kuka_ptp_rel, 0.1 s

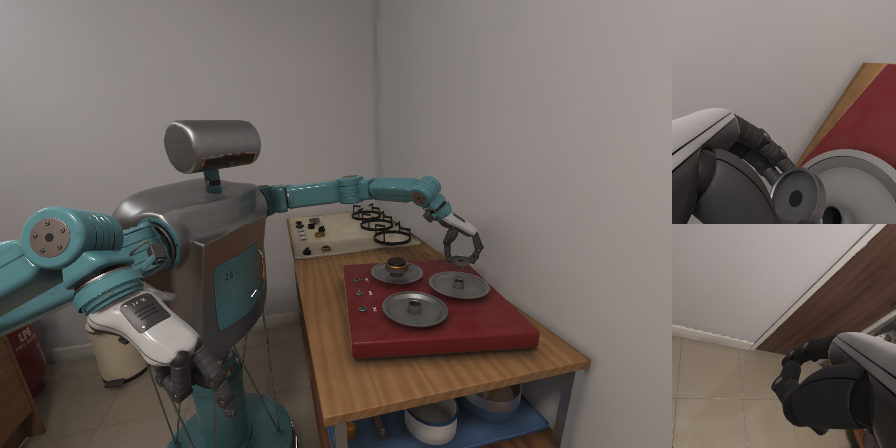R joints 124 102 -81 130 -97 85 -144, 403 -440 233, 0 0 -100, 99 -17 0, 0, tips 32 78 95, 29 110 121, 5 40 64. L joints 108 28 -90 60 66 -67 47, 739 243 157, 0 0 -100, -98 -19 0, 45, tips 15 -16 124, 21 -77 126, 4 -76 125. Torso joints 195. Base. Camera 686 -655 529, -32 90 -29, 94 32 -5

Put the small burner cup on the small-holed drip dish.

R: PTP_REL {A1 0.02, A2 -0.04, A3 0.03, A4 0.05, A5 0.00, A6 0.05, A7 0.07}
L: PTP_REL {A1 -0.67, A2 0.17, A3 -0.09, A4 0.27, A5 -0.44, A6 0.56, A7 0.39}
L: GRIP(30.4)
